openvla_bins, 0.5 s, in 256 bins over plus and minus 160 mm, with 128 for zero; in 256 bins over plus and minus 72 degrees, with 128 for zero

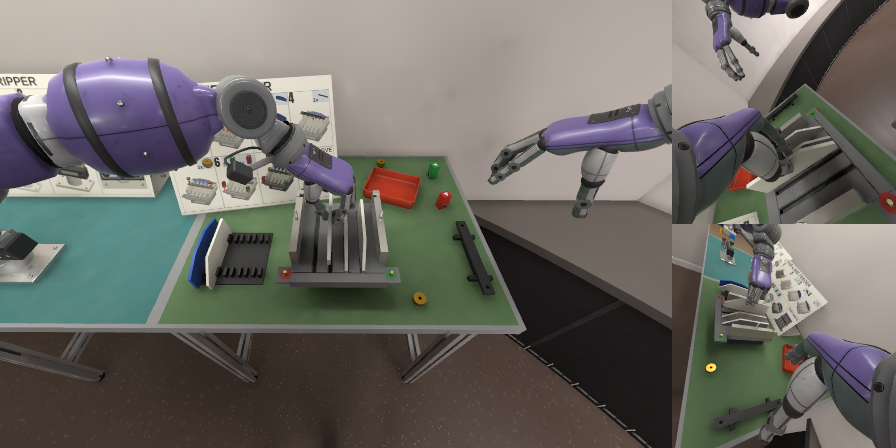R 303 -48 389, 0 64 76, -76 -50 41, 96, tips 15 -12 123, 21 106 124, 4 106 125, -13 107 122. L -10 -17 466, 0 59 80, -100 -1 1, 1, tips 15 -39 124, 24 -54 125, 8 -54 125, -10 -43 56. Base. Head 0 50. Camera 503, 0 -64 -76

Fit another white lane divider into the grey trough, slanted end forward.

128 128 128 128 128 128 255 128 128 128 128 128 128 128 128 128 128 128 128 128 141 140 134 126 126 0 128 128 128 128 128 128 128 128 128 128 128 128 128 128 128 128 128
